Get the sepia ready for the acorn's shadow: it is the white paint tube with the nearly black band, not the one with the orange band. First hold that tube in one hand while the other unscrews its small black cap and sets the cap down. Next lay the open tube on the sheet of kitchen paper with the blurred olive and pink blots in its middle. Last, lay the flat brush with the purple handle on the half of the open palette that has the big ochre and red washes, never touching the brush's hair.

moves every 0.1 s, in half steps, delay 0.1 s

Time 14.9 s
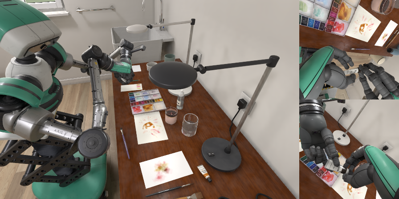C540 R467611416507599514588487547011t514531624i523558625m506557625r490542556l478541551e452615327 L463613424481500402483402503019t515469623i524435625m506435624r490460566l479461559e398634493

Lt500502501i500499501m500499501r500500501l500500501
Li500499501m500500501r500500502l500500502
Lt500498501i500505500m500504500
hold
Lt500496500i500505500m500505500
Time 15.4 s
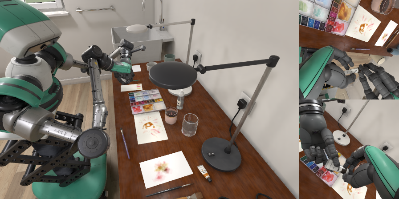C540 R467611416507599514588487547011t514531624i523558625m506557625r490542556l478541551e452615327 L463614424481500402483402503015t515467624i524437626m506437625r490460566l478461560e398634493

Lt500495500i500505500m500505500
Lt500495500i500505500m500505500
Lt499500500i500506500m500505500
Lt500498499i500502499m500501499
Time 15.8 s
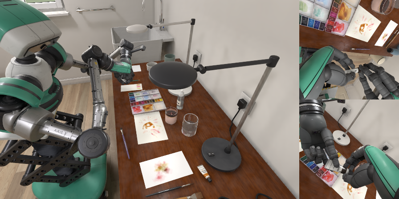C540 R467611416507599514588487547011t514531624i523558625m506557625r490542556l478541551e452615327 L463614424481500402483402503005t515464625i524443626m506443625r490460566l478461560e398634493

Lt501486495i499506497m500504497r500500499l501500499
Lt503475490i497509495m499508495r500500497l501500497
Lt503471487i497514494m499512494
Li497514494r500500497l501500497
